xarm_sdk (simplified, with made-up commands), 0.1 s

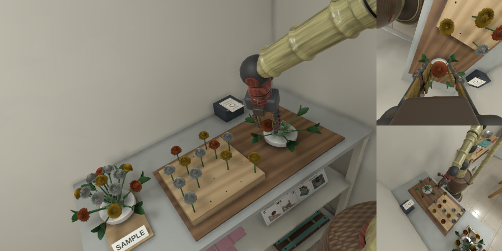R 456 142 216, 27 -26 -93, 67 75 -1, 43. Base. Camera -161 455 761, 81 -5 -59, -21 -96 -20
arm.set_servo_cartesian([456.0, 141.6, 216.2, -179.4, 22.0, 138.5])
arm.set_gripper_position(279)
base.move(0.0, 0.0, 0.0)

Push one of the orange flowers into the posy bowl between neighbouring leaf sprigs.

arm.set_servo_cartesian([464.8, 126.6, 179.4, -179.8, 25.1, 137.8])
arm.set_gripper_position(217)
base.move(0.1, -0.1, 0.0)
